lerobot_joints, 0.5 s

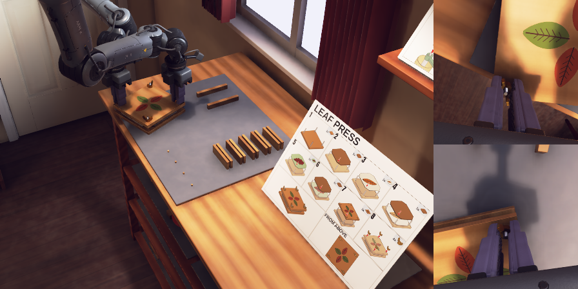R joints 1 -9 -33 76 42 -80 151, 377 -28 66, 0 0 -100, 37 -93 0, 13. L joints 17 21 -73 96 -68 -66 -20, 198 41 65, 0 0 -100, 36 -93 0, 13. Torso joints 765. Base. Camera -77 -1310 1024, 32 69 -65, 91 -42 1
{"right_j1.pos": 1.3, "right_j2.pos": -8.8, "right_j3.pos": -33.3, "right_j4.pos": 76.3, "right_j5.pos": 41.8, "right_j6.pos": -79.6, "right_j7.pos": 150.9, "right_grip.pos": 14, "left_j1.pos": 16.5, "left_j2.pos": 21.3, "left_j3.pos": -72.9, "left_j4.pos": 96.1, "left_j5.pos": -67.6, "left_j6.pos": -66.3, "left_j7.pos": -20.4, "left_grip.pos": 14, "t1.pos": 765.1, "forward.pos": 0.0, "left.pos": 0.0, "turn_left.pos": 0.0}

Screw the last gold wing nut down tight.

{"right_j1.pos": 1.2, "right_j2.pos": -9.9, "right_j3.pos": -32.6, "right_j4.pos": 75.7, "right_j5.pos": 44.5, "right_j6.pos": -78.7, "right_j7.pos": 159.1, "right_grip.pos": 0, "left_j1.pos": 19.4, "left_j2.pos": 21.2, "left_j3.pos": -76.4, "left_j4.pos": 95.7, "left_j5.pos": -68.4, "left_j6.pos": -64.2, "left_j7.pos": -27.7, "left_grip.pos": 0, "t1.pos": 764.9, "forward.pos": -0.1, "left.pos": 0.1, "turn_left.pos": 0.0}
